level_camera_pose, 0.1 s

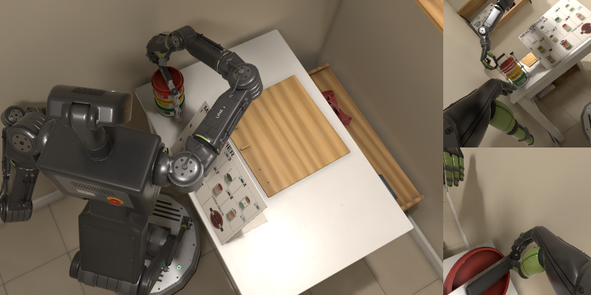R -173 1427 944, -1 100 0, -87 -1 50, 18, tips 14 31 124, 24 63 125, 5 64 125, -10 43 56, -22 42 51. L -461 1506 724, 35 93 13, -86 37 -35, 96, tips 15 12 123, 21 -106 124, 4 -106 125, -13 -107 122, -28 -104 102. Base. Camera 1650, 4 92 39, 100 -4 0
R457857486499600500413499550018t500500500i500500500m500500500r500500500l500500500 L385877431535593513414537465096t500500500i500500500m500500500r500500500l500500500 B500500500

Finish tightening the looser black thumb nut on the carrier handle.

R457856486499600500413500550021t500497500i500503500m500503500l501500501
